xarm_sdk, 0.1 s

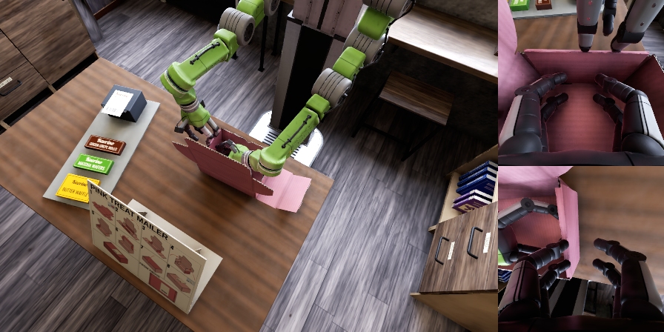R 524 -145 88, -1 21 -98, 7 -97 -21, 36, tips 18 -25 146, 18 27 146, -18 27 147, -18 -26 146. L 542 -85 30, 6 -83 -56, -100 -6 -1, 41, tips 18 28 146, 18 -29 147, -18 -29 147, -18 28 146. Base. Camera 899 243 880, -40 -21 -89, -52 85 3
right.set_servo_cartesian([523.8, -144.6, 87.8, -167.7, -0.4, 3.8])
right.set_gripper_position(245)
right.move_thumb(18.3, -25.4, 145.9)
right.move_index(18.4, 27.0, 146.4)
right.move_middle(-18.4, 26.9, 146.8)
right.move_ring(-18.4, -25.8, 145.9)
left.set_servo_cartesian([541.8, -84.7, 30.4, -179.5, -56.0, -86.8])
left.set_gripper_position(276)
left.move_thumb(18.2, 27.8, 146.4)
left.move_index(18.4, -29.2, 147.0)
left.move_middle(-18.4, -28.6, 146.7)
left.move_ring(-18.4, 28.2, 146.3)
base.move(0.0, 0.0, 0.0)

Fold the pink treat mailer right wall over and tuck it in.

right.set_servo_cartesian([524.9, -144.1, 87.3, -167.8, -0.2, 3.8])
right.set_gripper_position(274)
right.move_thumb(18.4, -28.9, 146.9)
right.move_index(18.4, 27.8, 146.5)
right.move_middle(-18.4, 27.6, 146.8)
right.move_ring(-18.4, -28.2, 146.7)
left.set_servo_cartesian([543.2, -84.9, 29.6, -179.7, -56.1, -86.7])
left.set_gripper_position(280)
left.move_thumb(18.2, 28.0, 146.3)
left.move_index(18.4, -30.1, 147.4)
left.move_middle(-18.4, -30.7, 147.3)
left.move_ring(-18.4, 34.5, 147.5)
base.move(-0.2, 0.1, 0.0)
